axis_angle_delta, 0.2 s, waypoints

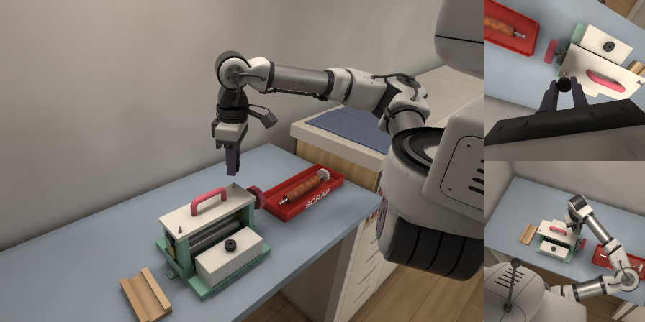R 647 -21 192, 0 0 -100, -59 81 0, 25. Base. Camera 182 360 555, 65 -57 -50, -66 -75 0

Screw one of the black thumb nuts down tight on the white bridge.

position: 0.0 0.0 -1.5; rotation: 0.00 0.00 1.00 0.5; gripper: 0.0
base: 0.0 0.0 0.0
